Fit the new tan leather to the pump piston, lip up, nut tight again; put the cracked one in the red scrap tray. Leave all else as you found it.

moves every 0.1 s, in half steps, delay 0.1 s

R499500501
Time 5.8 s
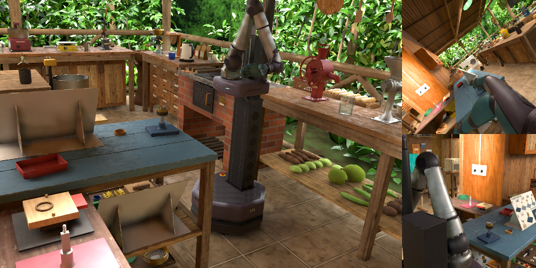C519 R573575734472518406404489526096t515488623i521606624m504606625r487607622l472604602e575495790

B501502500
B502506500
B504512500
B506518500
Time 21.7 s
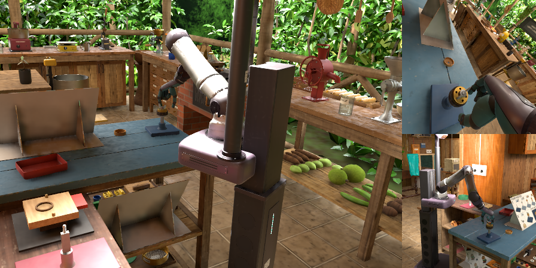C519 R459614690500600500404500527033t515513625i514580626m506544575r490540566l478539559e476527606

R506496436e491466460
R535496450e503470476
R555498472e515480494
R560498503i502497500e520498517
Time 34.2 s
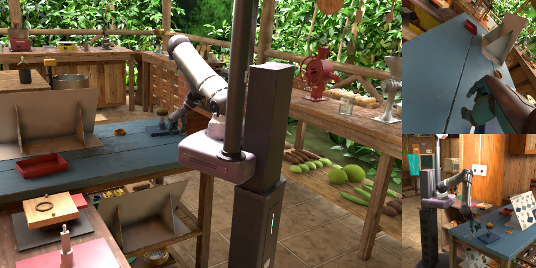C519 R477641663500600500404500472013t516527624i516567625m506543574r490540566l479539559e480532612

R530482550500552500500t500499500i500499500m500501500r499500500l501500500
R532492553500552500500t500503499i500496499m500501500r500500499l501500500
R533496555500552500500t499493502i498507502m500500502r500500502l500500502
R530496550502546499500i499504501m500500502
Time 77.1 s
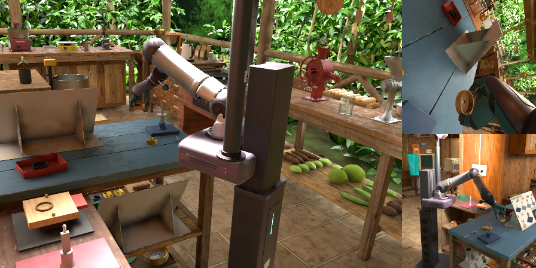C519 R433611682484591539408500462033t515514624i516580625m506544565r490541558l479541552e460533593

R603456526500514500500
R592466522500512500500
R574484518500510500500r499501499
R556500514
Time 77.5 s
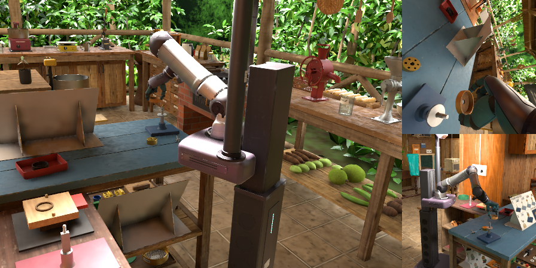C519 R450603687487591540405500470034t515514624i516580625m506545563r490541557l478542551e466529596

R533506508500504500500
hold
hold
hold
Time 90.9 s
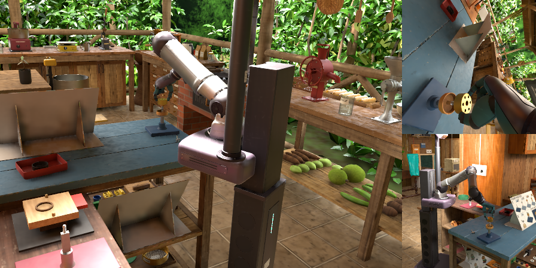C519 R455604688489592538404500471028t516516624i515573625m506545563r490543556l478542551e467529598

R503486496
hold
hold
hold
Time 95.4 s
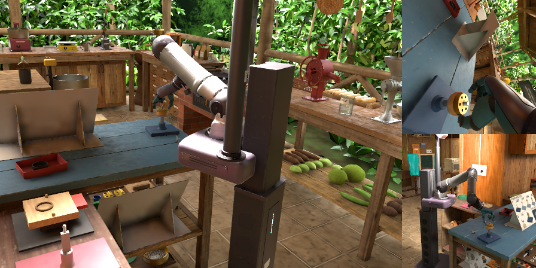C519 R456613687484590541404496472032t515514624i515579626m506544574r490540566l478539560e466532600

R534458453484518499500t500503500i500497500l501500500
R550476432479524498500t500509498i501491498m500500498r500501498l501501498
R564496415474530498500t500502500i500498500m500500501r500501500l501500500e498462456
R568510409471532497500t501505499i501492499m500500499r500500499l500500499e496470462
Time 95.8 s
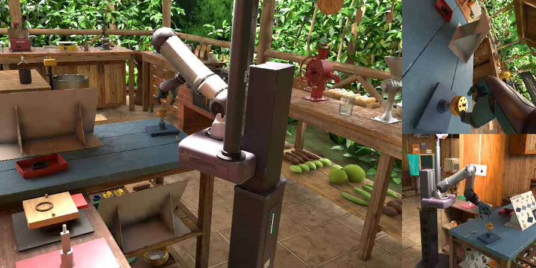C519 R463608677490594533401495486018t515524623i516569625m506544573r490541565l479539559e467525593

R567532412470532498500t500497501i500502501m500500501r500500501l500500501e493484474
R562552419470532498500t500499501e495498489
R550574436470532498500r500500501l500500501e490518507
R538586451471530497500i499502500e489532522
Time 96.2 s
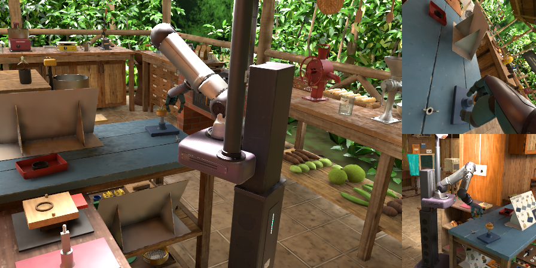C519 R474617662496599517400495506020t515522625i516571626m506544574r490541566l479539559e466523590

R526588471476526497500e489542531
R516582483479522498500e490544532
R509570491483518497500e490544528
R504556495488514499500
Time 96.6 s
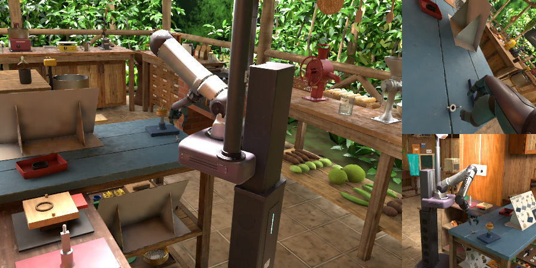C519 R478631658500600503402499521021t515522625i515572625m506544574r490540566l479539560e464531596

R502536499
hold
R502504499
R502498499500500500500
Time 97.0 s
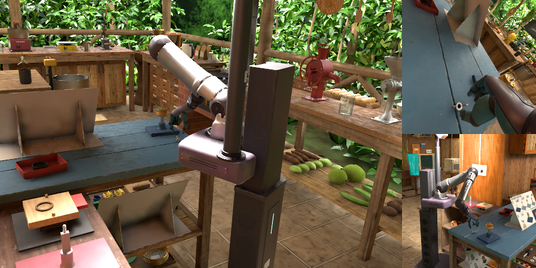C519 R478636658500600500403500524021t515522625i515572625m506544574r490540566l479539560e463534597

hold
R502498499
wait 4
R502516499500494500500
R502532499500488500500
R504546498500488500500
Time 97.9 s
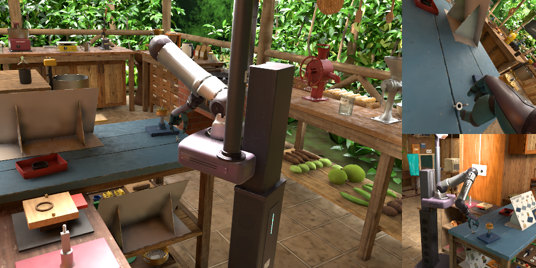C519 R478636658500600500403500524021t515522625i515572625m506544574r490540566l479539560e463534598

R502546499500490500500t500506500i500495500
R502540499
R502532499t500506500i500495500
R502518499t500505500i500495500
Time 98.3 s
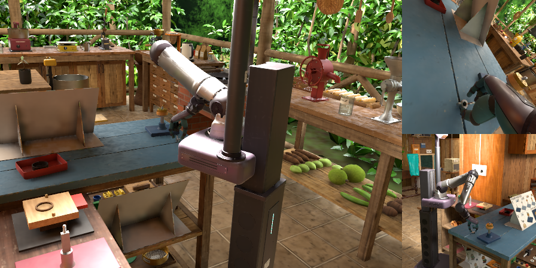C519 R478645658500600500401500517014t515527625i515568625m506544574r490540566l479539560e464540603

R502508499t500505500i500495500
Rt500505500i501494500
Rt500502499i500498499
Rt500508497i501492497m500500499r500500499l500500499
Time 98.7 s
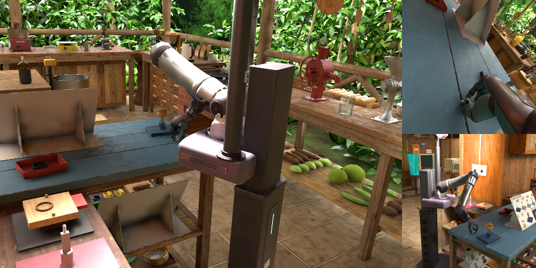C519 R478647658500600500401500517009t515530625i515564626m506544574r490540566l479539560e464541603

R502498499t501515495i502485495m500500497r500500497l501500497e494506496
R502478499500498500500t501514496i502487496
R498452501500494500500t501508498i501492498m500500497r500500497l501501497
R491424509500486500500m500500497r500500497l501500497
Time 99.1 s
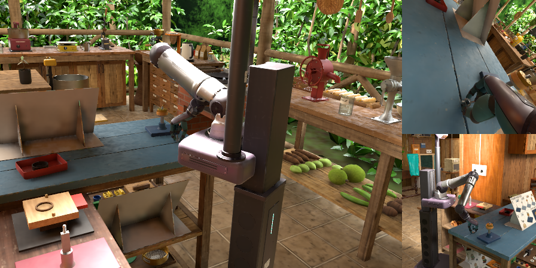C519 R478644658500600500401500516007t515531624i515563625m507544571r490540563l479539557e463539602

R486404521500478500500i501493498m500500497l500500498e509460482
R475394535500472500500m500500497r500500497l500500498e512464487
R466388549500468500500e516472496
R458388558500466500500m500500497r500501497l500501498e520480508
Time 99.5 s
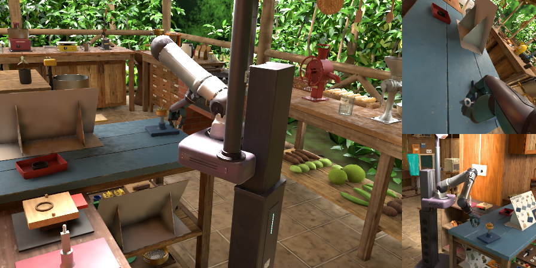C519 R474626664500600500400500501008t515531624i515563625m507544567r490540560l479540554e465533599

R456392563500464500500e524490517
R455394566500464500500t500509498i501491498m500500497r500501498l500501498e528498528
R453396567500464500500t501511497i502490497e533506537
R451402568500466500500t501513496i502488496m500501498r499501498l500501499e537514546
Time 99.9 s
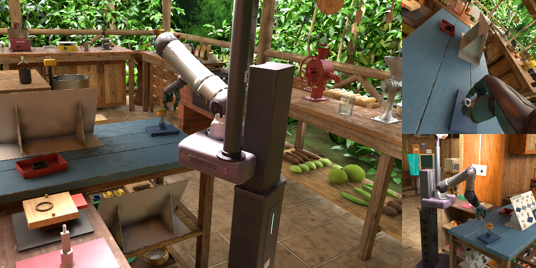C519 R466608675500600500402500479007t515532624i515563625m507544564r490541557l478541552e470531603

R451418568500468500500t501515495i502486495l500501499e543528557
R455458561500472500500t502516495i502484495r499501499e540544560
R463500550501476502500t502518494i503483494r500501499e534556561
R474532533499482503500i503483494
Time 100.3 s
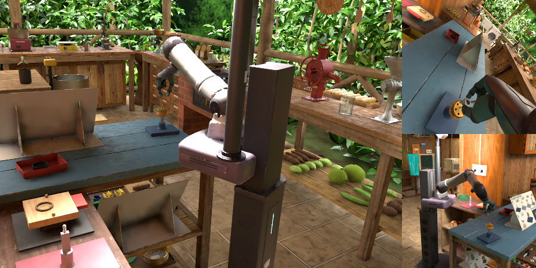C519 R457599686501600500408501462007t515532624i516563625m507545563r490542556l478542551e476538613

R489542517501486502500
R496532505501492502500r500501500
Rt501512497i501488497
Rt501507498i500493498
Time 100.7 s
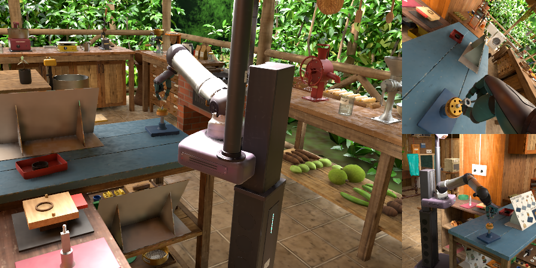C519 R456605689500600500410500456007t515532624i516563625m507545563r490543556l478542551e478543617

R501500497
hold
hold
hold
hold
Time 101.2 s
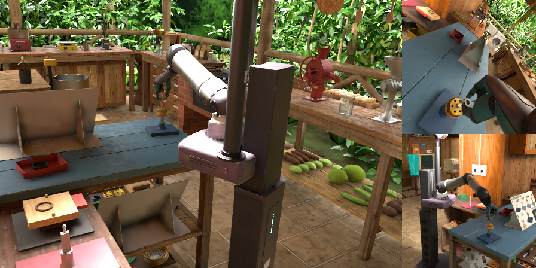C519 R455605689500600500410500456008t516532624i515563625m507545563r490543556l478542551e478543617

hold
R504512495
R506524495
R506532495
R504528495
R503522496
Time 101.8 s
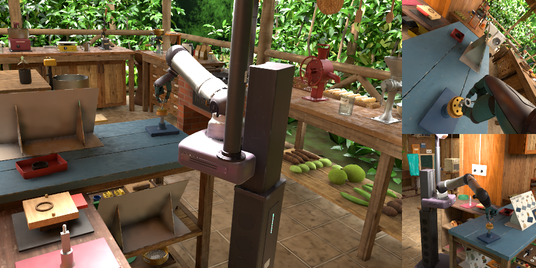C519 R456609688500600500410500456008t516532624i515563625m507545563r490543556l478542551e477545617

R501516497
R501514497
R502512499
R502508499
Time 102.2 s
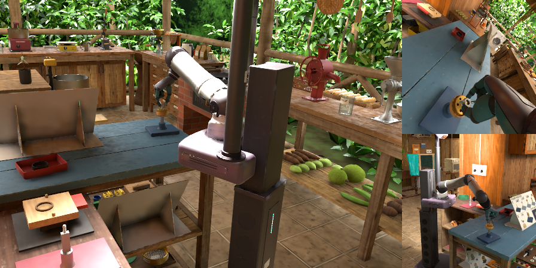C519 R456612688500600500410500456008t516532624i515563625m507545563r490543556l478542551e477546617

hold
hold
hold
R501502497
R501504497
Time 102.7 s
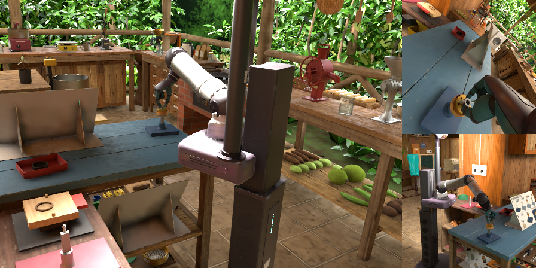C519 R456613688500600500410500456008t516532624i515563625m507545563r490543556l478542551e477546618

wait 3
R501502497
Rt501506499i501494499
Rt500502500i500498500
R501502497t500499500i500501500
Rt500497500i500503500
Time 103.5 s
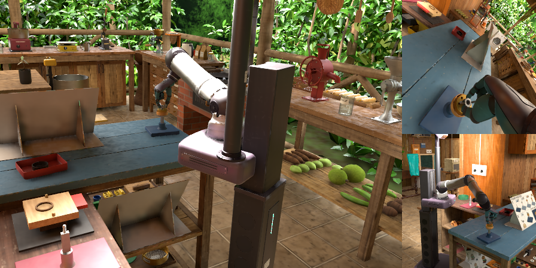C519 R456614688500600500410500456009t515531625i515564625m507545563r490543556l478542551e477546618

Rt500495500i500505500
Rt500492500i500508500m500498503r500498504l500498504
Rt500494500i500505500m500498507r500499503l500499503
Rm500499509r500498507l501498506
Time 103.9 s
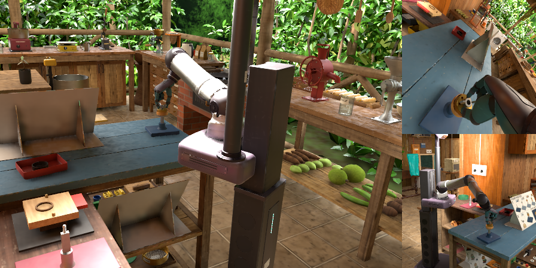C519 R456615688500600500410500456018t515524625i515570625m507544565r490542558l478541553e477546618

Rr500499504l501500503
Rm499501504r500500504l500500503
Rr500500502l500500502
Rm500500502r500500502
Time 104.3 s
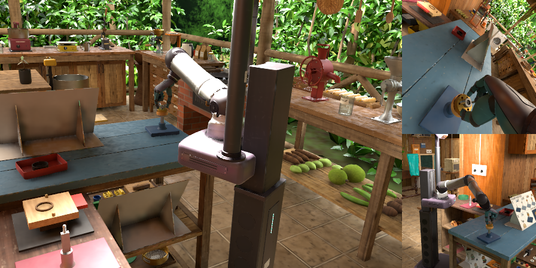C519 R456615688500600500410500456020t515522624i515572625m506544573r490541564l478540558e477546618

Rr500500502
Rm500500501r500500502l500500501
Rr500499501
hold
R503498501500502500500t500494500i500506500l501499501
R507490523500516500500
R516484544500530500500e520510517
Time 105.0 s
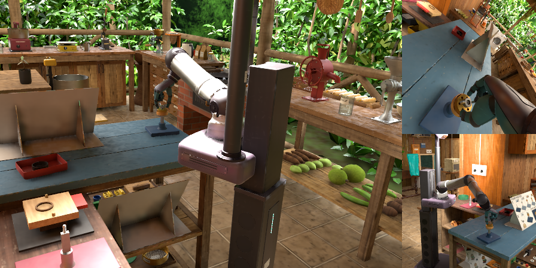C519 R456614689500600500409500458027t515518625i515576625m506543574r490540566l479539560e478547618

R537484546500542500500t500495500i500504500
R560492530500546500500
R569496498501542502500
R564498467503536501500i499498500
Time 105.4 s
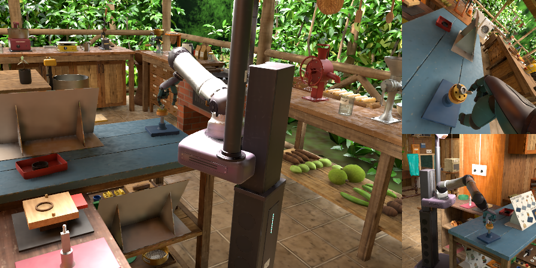C519 R464613695500600499402500483035t515514625i515584625m506543574r490540566l479539560e480544619

R540498441502522499500i499496500e464452451
R512498431i500494500e457462448
R475500439i502494500
R450500458
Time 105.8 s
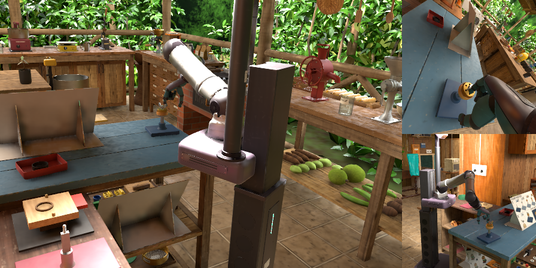C519 R469613686500600501400500493033t515513625i514579625m506543574r490540566l479539560e474536610

R436500493i502499500
R439502525i501502500
R466502551i500504500
R498500562i500505500e528542546
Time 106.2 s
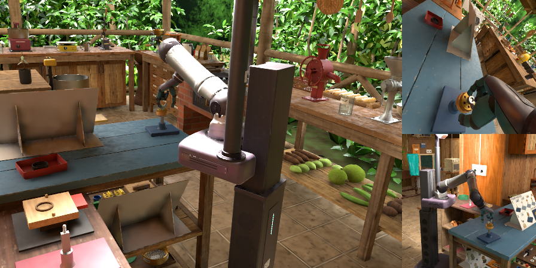C519 R459613688501600500400501492031t515513625i516576625m506543574r490540566l479539560e472538610

R533500551i499505500
R556500530i499503500
R563500497
R557498466i499498500
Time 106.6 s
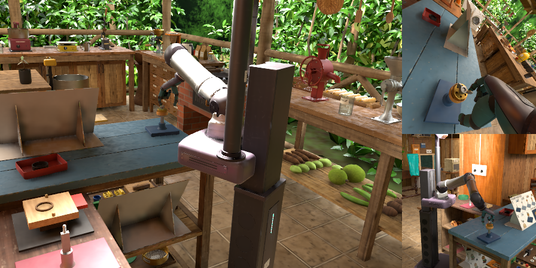C519 R465613694500600500400500492036t515513625i515585625m506543574r490540566l479539560e477542616

R529498442i499495500
R499500433i500493500e464470456
R465500444e460484457
R442500467i502496501e467498470
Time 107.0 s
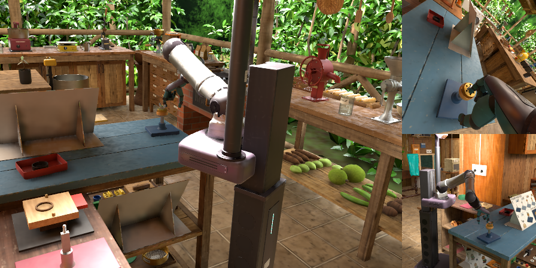C519 R468613685500600501400500493033t515513625i513579625m506543574r490540566l479539560e473536610

R437500503i502499501e483514493
R445502533i502502501e500528518
R476502555i501504500e520536539
R510500560i500504500e535536547
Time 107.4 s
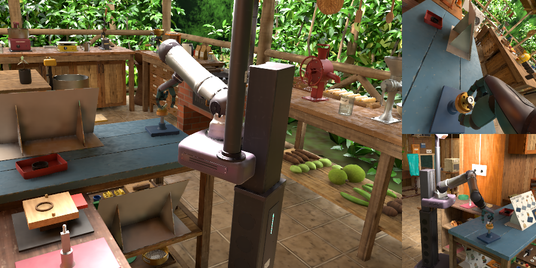C519 R458613689501600500400501492032t515513625i517577626m506543574r490540566l479539560e472540611

R543498545i499504500e539522541
R562498520i498502500e531506525
R562498486i498500499e510488502
R550500457i499497499
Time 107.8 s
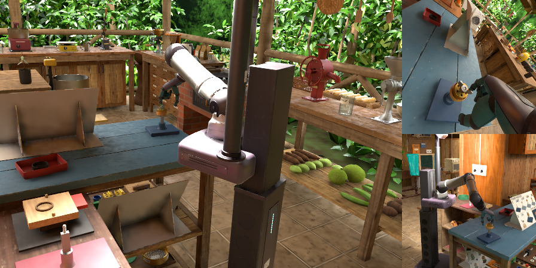C519 R466613694500600500400500492036t515513625i515586626m506543574r490540566l479539560e477542616

R518498439i500494499
R487498435i502493500
R457498452i502494500
R441500476e470502477
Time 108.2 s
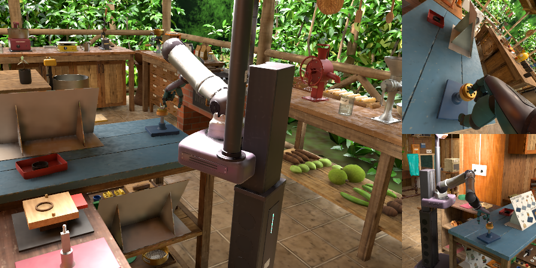C519 R467613685500600501400500493032t515513625i514577625m506543574r490540566l479539560e473536609

R439502513i501501501e486524503
R454502542i501504501
R487502558i500505501
R520500557
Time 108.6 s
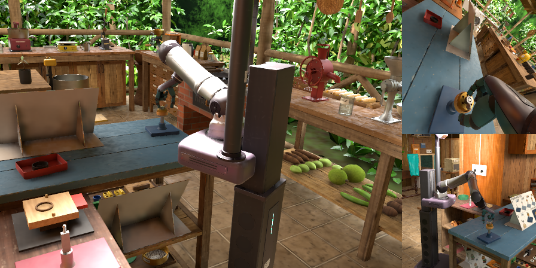C519 R458614690501600500400501492032t515513625i517578626m506543574r490540566l479539560e473540612

R550498537i499504500
R565498509i499501500
R559498474i499498500e501484493
R541498448i499495500
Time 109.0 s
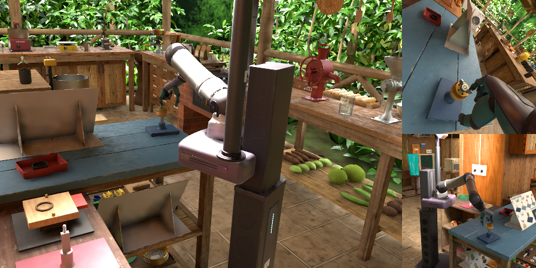C519 R467614693500600500400500492037t515513625i515586626m506543574r490540566l479539560e477541616

R507500436i500493500
R476500436i501494500
R450500460i502495500
R437500487e476506483
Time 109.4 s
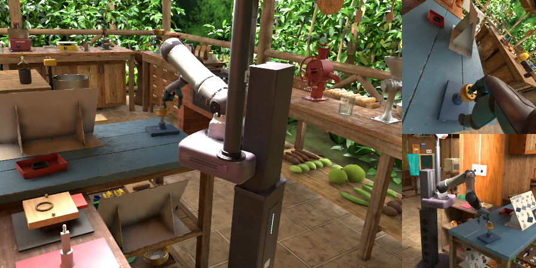C519 R467614685500600501400500493033t515513625i514578625m506543574r490540566l479539560e474537610

R447502523i501502500e492528511
R466502544i500504500
R487500540i500505500
Ri499505500
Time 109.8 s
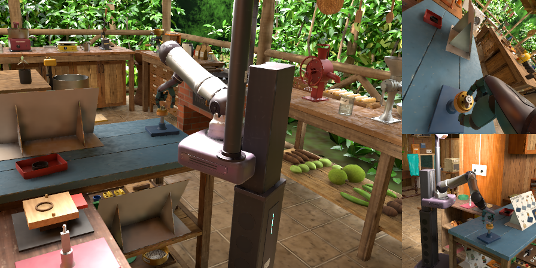C519 R459614689500600500400500492032t515513625i516578625m506543574r490540566l479539560e472541612

Ri499504500
hold
hold
hold
Ri499499500
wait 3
Ri499498500
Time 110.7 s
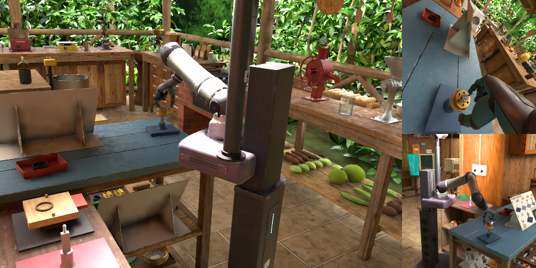C519 R458614690500600500400500492034t515513625i515582625m506543574r490540566l479539560e473541612

hold
hold
hold
hold
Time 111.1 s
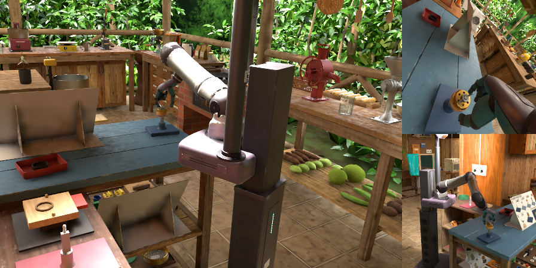C519 R458614690500600500400500492034t515513625i515581625m506543574r490540566l479539560e473541612

R496500497500496500500t500511500i500499500
R490502494500494500500t500504500i501495500l500500499
R486502491500504500500t500509499i501489499m500500497r500501498l500500498
R487500488500522500500t501515497i502480497r500500497l501500497
R488498490500552500500t501518496i502481496m500500497r500500497e465474453
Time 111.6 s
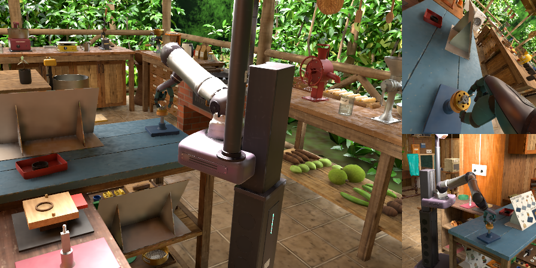C519 R457615690500600500400500492022t515521624i516573625m506543573r490540565l479539558e472540611

R493498490500580500500t501516496i501485496m500500497r500500497l501501497e453466434
R496498493501600502500t501511497i501488497m500500497r500500497e442466417
R497498495501610502500t500492502i498508502m500500502r500500502l500500503e437474408
R498498496500614500500t502491503i498510503m500499504r500500505
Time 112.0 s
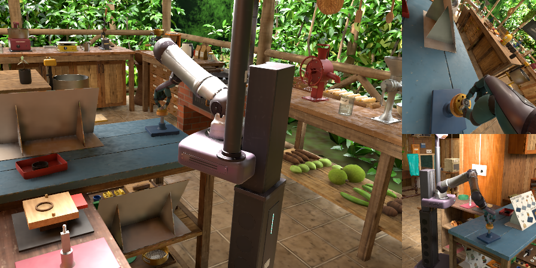C519 R456614689500600500408500539007t513531623i516562623m506543569r490540561l479540555e463535598

R498500496500616500500t503490502i498511502r500501504e433506404
R501498497502614499500t504494501i499506501m500500502r500500502
R501498497502610499500m500501501e430548412
R499496498502604499500t505498500m500501501
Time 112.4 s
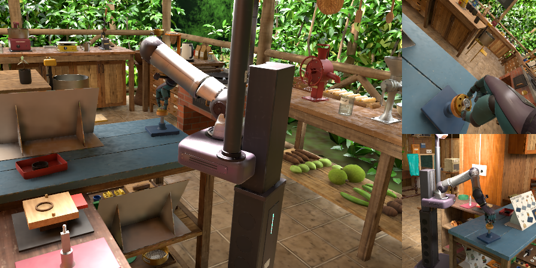C519 R456615688500600499446501584021t512521625i515573626m506542573r490540566l479539559e455535586

R499498498502600499500t506500500i499499500e434602437
R500496500502600499500t505503500i500497500e441624451
R505498502503600496500t501514498i501488498m500500499r500500499l500500499
R509498500501594497500t499519496i501481495m500500497r500500497l500500497
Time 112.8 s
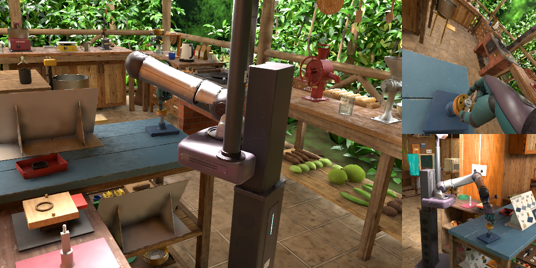C519 R454615688499600499511501599024t517520625i516575626m506543574r490540566l479539559e442555573

R513498498501566497500t500520495i501478494e488574504
R514498497501536497500t499494501i499502500m500500501r500500501l500500501
Ri498504501m500500503l500500502
Rt498485503i497505500
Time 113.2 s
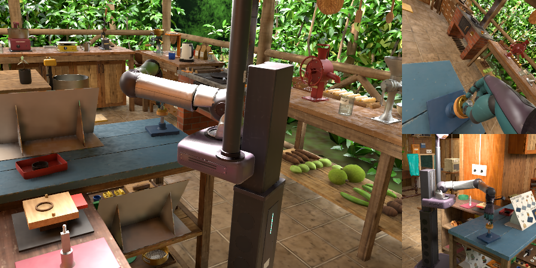C519 R454615689500600501545499589008t516532623i518567625m506543573r491540565l479539558e440564573

Rt499495501i496503500l500500501
R513498498i495502499
R506498499t500501500
R501498502
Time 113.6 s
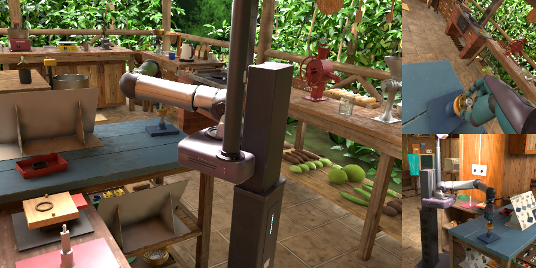C519 R453615688500600501545499589019t515523625i517570626m506543574r490540566l479539559e440564573

R496496502i496501500
R495492503
R494482501i497500500
R496472502500498500500t500502499i500497499
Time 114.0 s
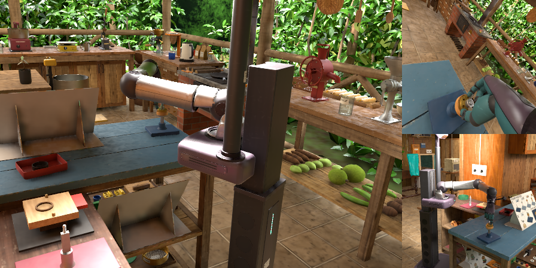C519 R452614689500600500546500589019t515524625i514572626m506543574r490540566l479539559e441564574

R500466500500482500500t500501500
R505466497500464500500e505454493
R509476495500438500500e511432490
R512490496498420501500i501499500e522412504
